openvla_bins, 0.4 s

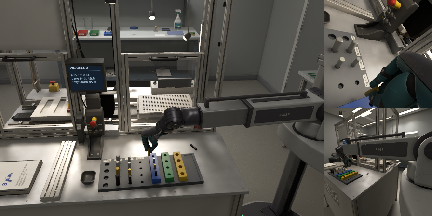R -55 183 1161, -2 87 49, -77 -33 55, 1, tips 15 40 121, 23 59 122, 6 51 122, -8 29 70, -17 31 62. Base. Camera 1718, 2 -87 -49

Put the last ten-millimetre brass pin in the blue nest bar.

139 122 140 128 128 128 0 128 130 127 128 126 127 128 126 127 127 128 126 128 128 126 128 128 128
